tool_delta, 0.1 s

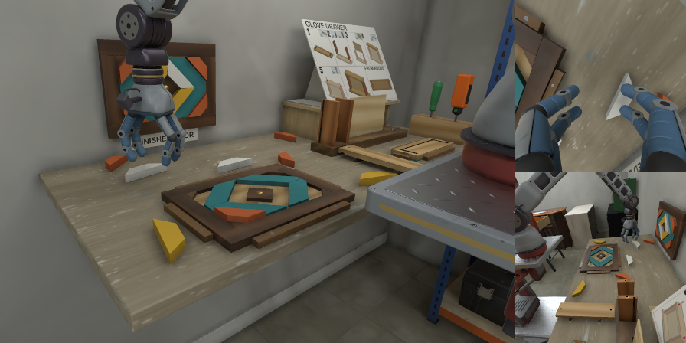R -213 225 696, 0 100 0, -96 0 27, 60, tips 18 -38 147, 18 38 147, -18 39 147, -18 -38 146. Camera 287, 1 34 94, 100 -4 0

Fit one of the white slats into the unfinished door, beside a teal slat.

R480536506499499532501t500500499i500500500m500500500r500500500
